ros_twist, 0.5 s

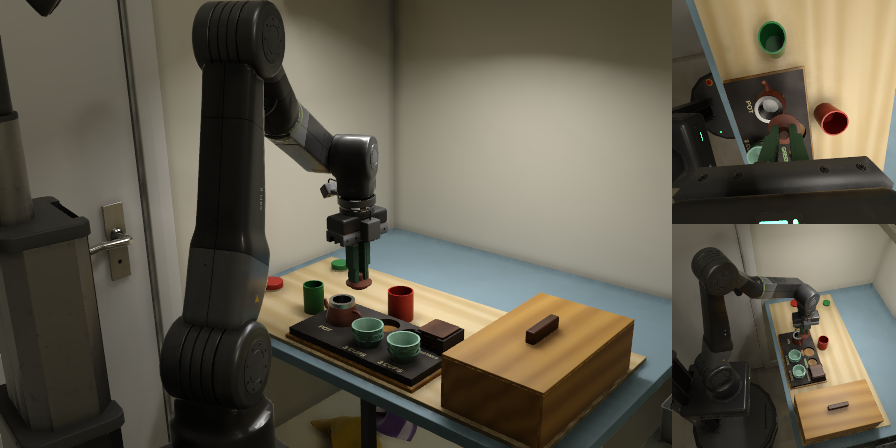R 447 173 124, 0 0 -100, 100 7 0, 13. Base. Camera -339 -805 641, 57 76 -32, 79 -61 -3

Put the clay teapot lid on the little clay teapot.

twist: {linear: {x: -0.045, y: 0.032, z: -0.043}, angular: {x: 0.00, y: 0.00, z: 0.00}}
gripper: {position: 0.000}
cmd_vel: {linear: {x: 0.000, y: 0.000}, angular: {z: 0.000}}
